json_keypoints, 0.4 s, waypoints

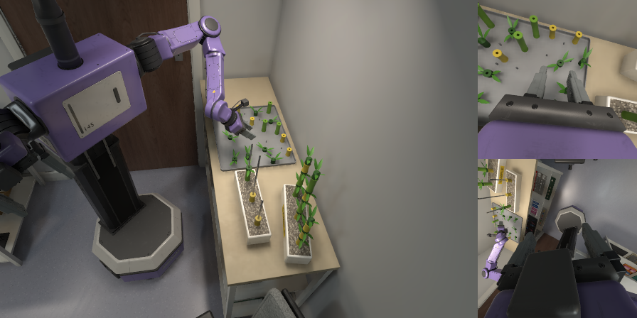R 401 -292 526, 14 26 -95, -17 -94 -28, 94. L 423 434 121, 47 53 -71, 75 -66 0, 41. Base. Camera 856 -340 1014, -33 54 -77, 81 59 6
{"right": {"points": [384.4, -323.3, 640.7, 410.9, -238.1, 542.3, 391.5, -345.7, 509.9]}, "left": {"points": [367.5, 370.9, 205.8, 446.3, 414.4, 120.8, 400.5, 454.3, 120.5]}, "base": [0.0, 0.0, 0.000]}

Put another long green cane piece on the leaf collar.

{"right": {"points": [384.6, -323.3, 640.7, 411.1, -238.2, 542.2, 391.7, -345.8, 509.9]}, "left": {"points": [367.8, 510.4, 176.0, 436.4, 568.9, 91.1, 383.5, 598.9, 91.0]}, "base": [0.2, 0.0, 0.000]}
